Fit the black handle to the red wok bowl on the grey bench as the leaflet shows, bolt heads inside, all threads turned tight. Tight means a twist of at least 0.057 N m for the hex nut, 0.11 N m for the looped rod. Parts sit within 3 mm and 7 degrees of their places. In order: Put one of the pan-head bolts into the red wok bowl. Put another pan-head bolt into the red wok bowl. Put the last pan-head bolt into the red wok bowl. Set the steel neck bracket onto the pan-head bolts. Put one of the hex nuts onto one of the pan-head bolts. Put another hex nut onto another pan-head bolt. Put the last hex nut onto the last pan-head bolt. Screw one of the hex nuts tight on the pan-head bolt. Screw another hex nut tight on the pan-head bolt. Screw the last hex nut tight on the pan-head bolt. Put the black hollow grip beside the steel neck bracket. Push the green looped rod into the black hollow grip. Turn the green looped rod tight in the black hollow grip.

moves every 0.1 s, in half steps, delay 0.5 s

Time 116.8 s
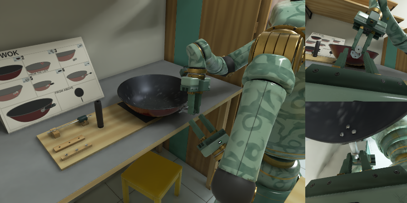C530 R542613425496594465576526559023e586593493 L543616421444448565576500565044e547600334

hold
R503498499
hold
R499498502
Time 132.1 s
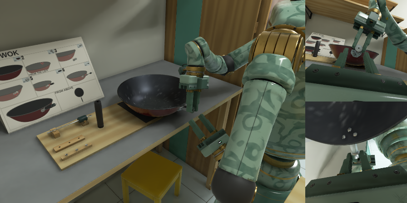C530 R541612426496594465576526559023e586593493 L543616421444448565576500565044e547600334

R500498500
R499498502
R499498502
R499498502
R499496502
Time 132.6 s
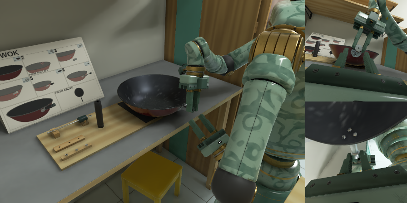C530 R541612426496594465576526559023e586593493 L543616421444448565576500565044e547600334

hold
R499498502
R499498502
R499496502
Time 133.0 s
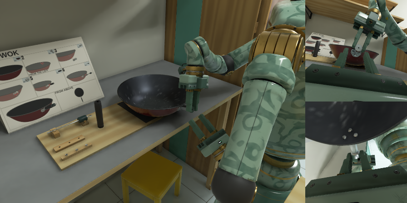C530 R540612427496594465576526559023e586593494 L543616421444448565576500565044e547600334

hold
R500500500500500500500
hold
hold
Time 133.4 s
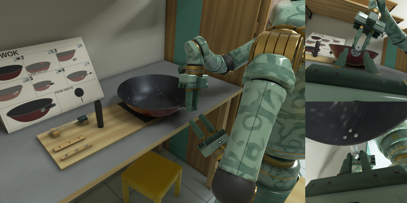C530 R540611427496594465576526559023e585592494 L543616421444448565576500565044e547600334

hold
hold
hold
R503500499 L496504486
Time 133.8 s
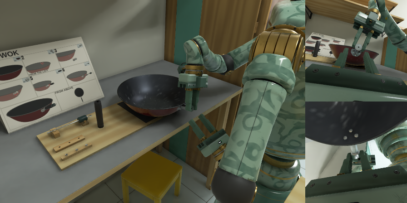C530 R540611427496593465577526559023e585592494 L543616421444448565576500565044e547600334

L485506472497500501473
L459500467482504504500
L430490470465510506500
L408480477448514509500
L396474484435516511500
L396470488428518512500
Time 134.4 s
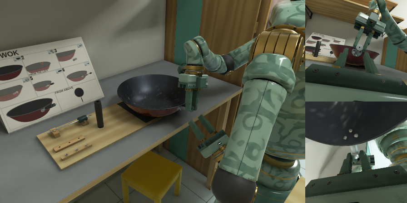C530 R540611427496594465576526559023e585592494 L542616420444448565576501565042e547600334

L400470488425518510500
L404474490425516515500
L404478493426516520500
L400478493429514524500
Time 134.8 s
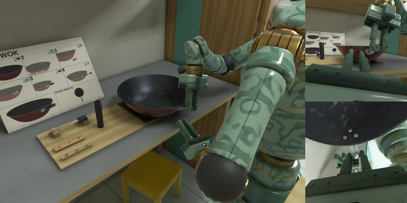C530 R540611427496594465576525559023e585592494 L526614414453467582580523555017e535582325

L394476487431510527500
L387472479434504531500
L383466473439498531500
L387462465442492528500e491488509
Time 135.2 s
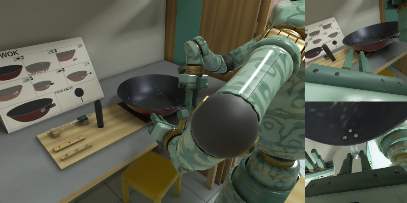C530 R540611427496594465576526559023e585592494 L504608412466512593581554523017e529548316

L397464459444488525500e489502508
L420478458446488517500
L446498465446490508500
L464520474446496499500
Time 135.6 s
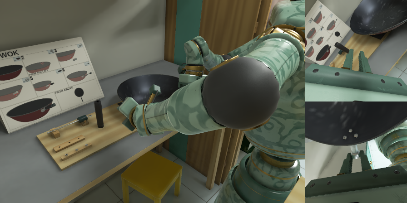C530 R540611427496594465576526559023e585592494 L481603409465549580568572486017e531534315

L470534484447498493500
L458536489452498488500
L444534491456498484500
L443540493462500473500
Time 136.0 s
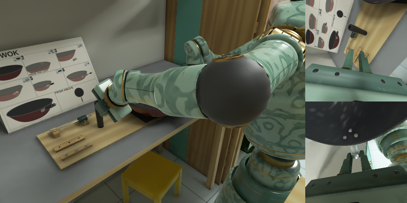C530 R540611427496594465576526559023e585592494 L461597401452570553559571460017e529534317

L454550496468502463500
L482568504472508449500
L507580513477514445500
L516572513486514459500
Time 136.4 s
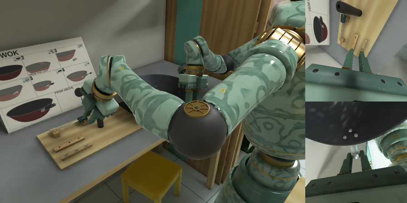C530 R540611427496594465576525559023e585592494 L452603398456586524563549439017e521555324

L513554509495508479500
L509530505
L504510502498502499500
L502502501
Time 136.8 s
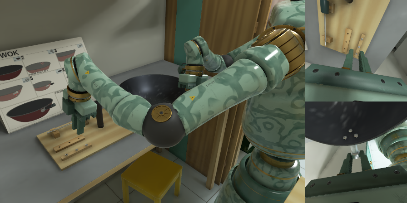C530 R540611427496594465576526559023e585592494 L445614397485599504570513430017e509569345

hold
hold
hold
hold
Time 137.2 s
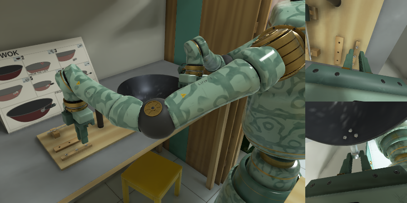C530 R540611427496594465576525559023e585592494 L447624398500600500567501426017e506572356

L500506500500500500497
L501516498500500500497
L503524499
L501524498
L500516500
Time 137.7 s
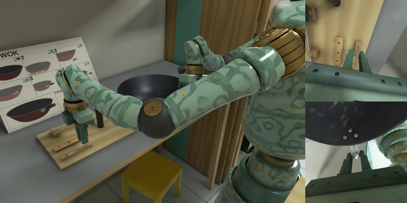C530 R540611427496594465576526559023e585592494 L447624398500600500567500425017e506572357

L502510501
hold
hold
hold
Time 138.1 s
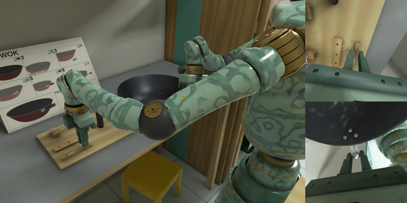C530 R540611427496594465576526559023e585592494 L447628398500600500567500426014e507573357

L500498500500502500486
hold
L500498500500500500500
hold
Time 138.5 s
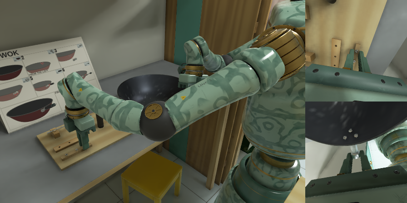C530 R540611427496594465576526559023e585592494 L447630398500600500567500425014e507574357

hold
hold
L502492501
L503482499
L500464496501498503500
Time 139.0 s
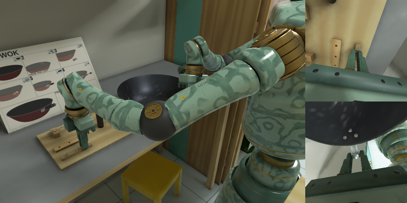C530 R540611427496594465576526559023e585592494 L447630398500600500566500425007e507574357

L499448486501492507500
L495452454504470522500
L494462425507448538500
L510470417516442542500
L529472432527446539500
L558476467539456529500
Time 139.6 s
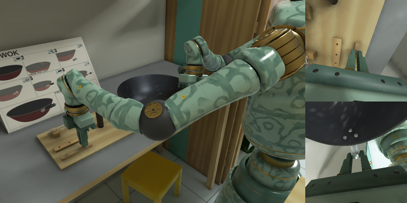C530 R540611427496594465576526559023e585592494 L447626398499600500567501425007e507573356

L583478501550466517500
L600484537559474499500
L606486565566480487500e535390480
L598486583570484478500
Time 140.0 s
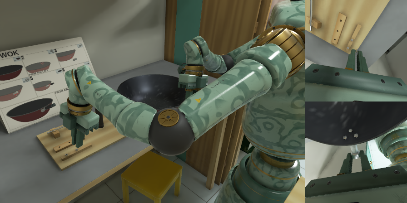C530 R540611427496594465576525559023e585592494 L446618384475597502584522451007e514566336

L591484593573486473500
L585484597575486469500
L579484591575484465500
L578490575574482462500
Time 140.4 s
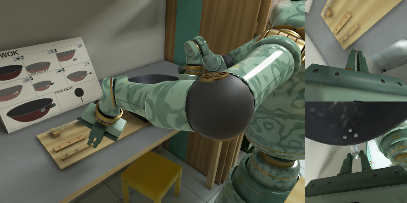C530 R540611427496594465576525559023e585592494 L463613383459588524589544488007e527537318

L579498553571478460500
L587510523568474457500
L594520497564474455500
L598522481563476454500
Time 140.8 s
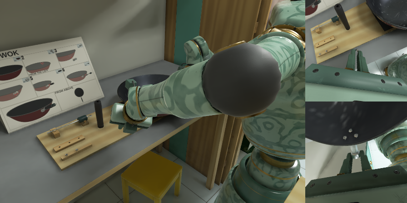C530 R540611427496594465576525559023e585592494 L482610402469573561595525519007e531530316

L596524481562480456500
L587528498566486465500
L576534524570490474500
L557536559573492486500
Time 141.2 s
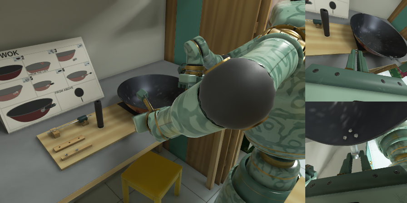C530 R540611427496594465576525559023e585592494 L499609413473542587591481537007e530535316

L543534586573488495500
L534532599566478499500
L528528596560472498500
L523520577545474496500
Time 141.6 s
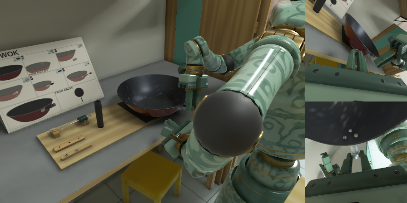C530 R540611427496594465576526559023e585592494 L519614410467508594572438531007e529550316

L515512553529480497500
L508506527514490499500
hold
hold
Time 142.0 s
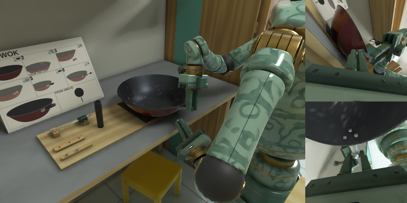C530 R540611427496594465576525559023e585592494 L529621426458462582567425500007e538591330

hold
hold
L503496499
L507490499
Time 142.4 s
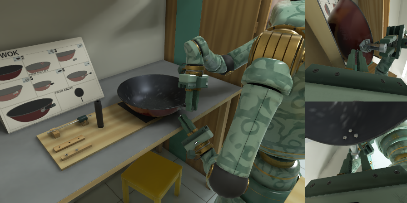C530 R540611427496594465576526559023e585592494 L533624438446445564566426491007e550610347

L512482499
L516476499
L522474498
L522476498
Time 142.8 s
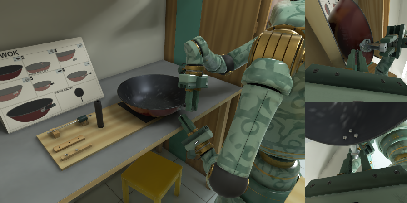C530 R540611427496594465576526559023e585592494 L533624438446445564566425491007e550610347

L516480499
L509488500
L504494500
hold
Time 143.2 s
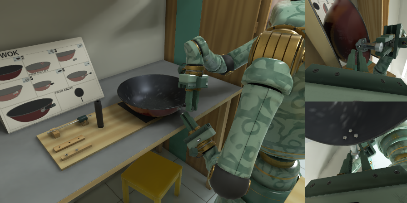C530 R540611427496594465576526559023e585592494 L535621438446445564566425491007e550609346

hold
L501500498
hold
hold
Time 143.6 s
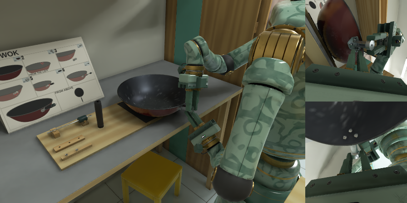C530 R540611427496594465576526559023e585592494 L538617438446445564566425491007e551608344

L499498502
L498496504
L495494506
L494492508
L495492506
L498494504
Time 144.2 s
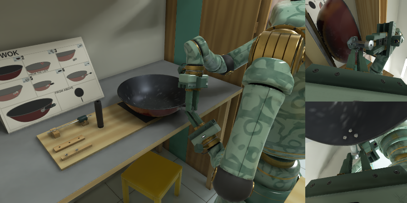C530 R540611427496594465576525559023e585592494 L538617437446445564566425491007e551608344

L499496502
hold
hold
L502498501
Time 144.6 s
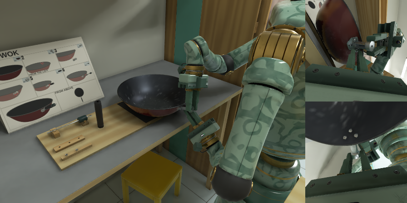C530 R540611427496594465576525559023e585592494 L537616439446445563566425491007e550608344

hold
L500498500
L499500497
hold
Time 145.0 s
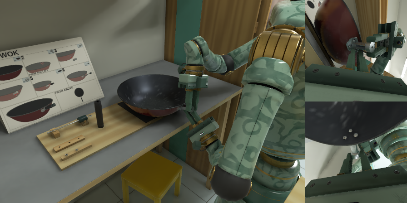C530 R540611427496594465576526559023e585592494 L537615439446445564566425491007e550608344

L498500499
L499500502
hold
L502500501
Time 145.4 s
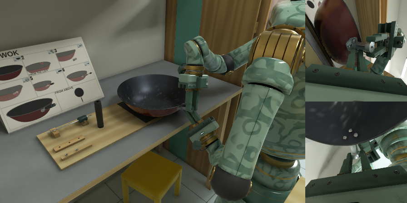C530 R540611427496594465576526559023e585592494 L537615439446445564566425491007e550608344

L502500501
hold
L502498501
hold
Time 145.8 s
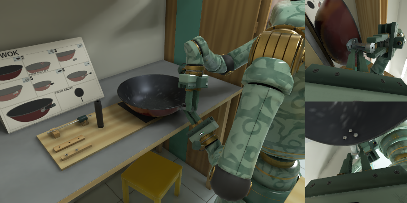C530 R540611427496594465576526559023e585592494 L536615439446445564566425491007e549608344

hold
hold
hold
hold
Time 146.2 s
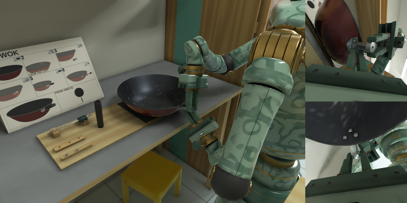C530 R540611427496594465576526559023e585592494 L537615439446445564566425491007e550608344

hold
hold
hold
hold
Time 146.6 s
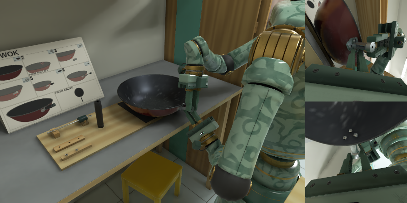C530 R540611427496594465576526559023e585592494 L537615440446445564566425491007e550608344

L501498498
hold
L501498498
hold
L498500499
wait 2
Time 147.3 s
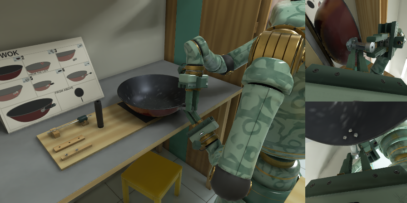C530 R540611427496594465576526559023e585592494 L537615439446445564566425491007e550608344

L499500502
L501502503
hold
L504498502
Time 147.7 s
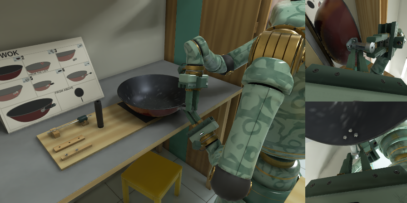C530 R540611427496594465576526559023e585592494 L536615439446445564566425491007e550608344

hold
L503498499
hold
L501498498
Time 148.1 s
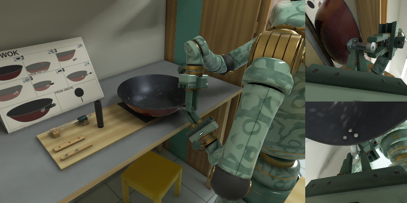C530 R540611427496594465576526559023e585592494 L536615440446445564566426491007e550608345

hold
hold
L500500500
hold
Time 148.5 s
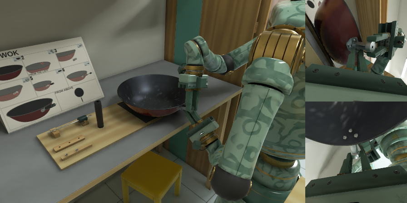C530 R540611427496594465576525559023e585592494 L537615440446445564566425491007e550608345

hold
hold
hold
L500498500
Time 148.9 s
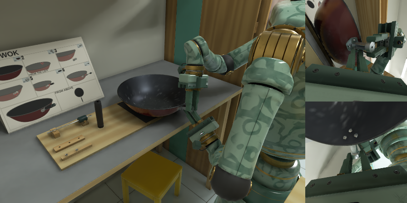C530 R540611427496594465576525559023e585592494 L537615439446445564566425491007e550608344

hold
hold
L499498502
hold
hold
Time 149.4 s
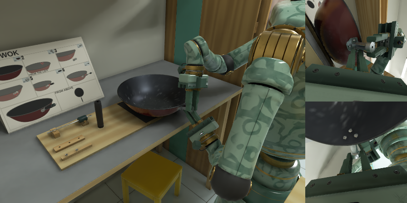C530 R540611427496594465576526559023e585592494 L537615440446445564566425491007e550608344

L500500500499498502500
L500500500493490510500
L500500500486484518500
L500500500483482520500
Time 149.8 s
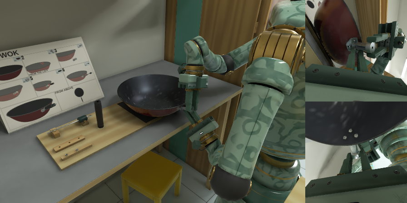C530 R540611427496594465576526559023e585592494 L536615440446445564566425491007e550608344

L498500499482480522500
L498500499482480522500
L500500500483482520500e505500498
L500500500489488512500
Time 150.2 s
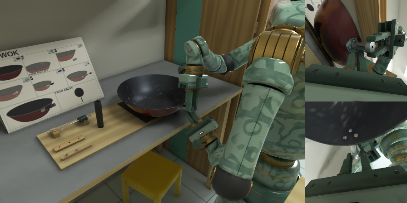C530 R540611427496594465576526559023e585592494 L536615440446444563570428497007e550608345

L500500500495496504500
hold
hold
L500498500500500500510
